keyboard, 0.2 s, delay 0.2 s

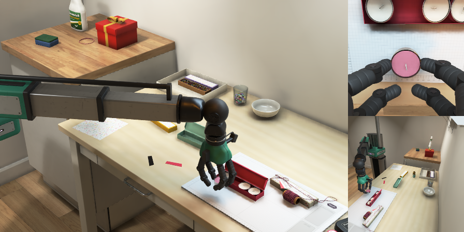R 104 968 1318, 2 100 2, 71 0 -70, 32, tips 18 -24 146, 18 24 147, -18 15 144, -18 -15 144. Camera 1790, -1 49 87, 100 2 0

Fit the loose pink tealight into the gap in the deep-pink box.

> d19 r1 w16 i2 l2 x15
